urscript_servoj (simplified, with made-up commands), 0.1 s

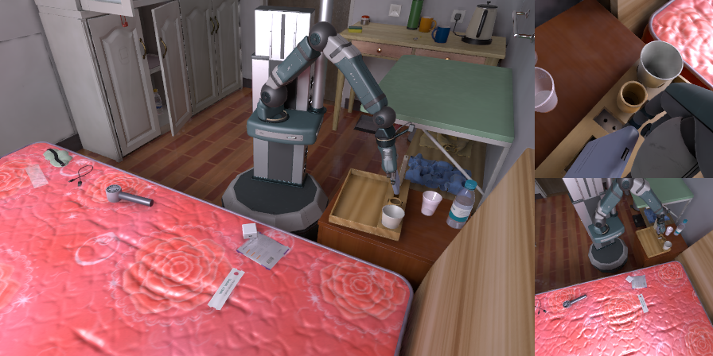R joints -66 33 102 30 73, 257 524 145, -51 27 -82, 85 4 -52, 41, tips 15 9 124, 15 86 125, 6 45 63. Torso joints 310. Base. Camera 1474 367 906, -79 -22 -57, -27 96 1
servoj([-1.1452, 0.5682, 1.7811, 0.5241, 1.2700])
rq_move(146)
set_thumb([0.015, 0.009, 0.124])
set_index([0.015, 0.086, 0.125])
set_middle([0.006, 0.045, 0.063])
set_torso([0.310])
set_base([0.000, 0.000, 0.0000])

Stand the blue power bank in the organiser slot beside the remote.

servoj([-1.1447, 0.5735, 1.7860, 0.5090, 1.2697])
rq_move(185)
set_thumb([0.017, 0.025, 0.123])
set_index([0.016, 0.068, 0.124])
set_base([0.000, 0.000, -0.0001])
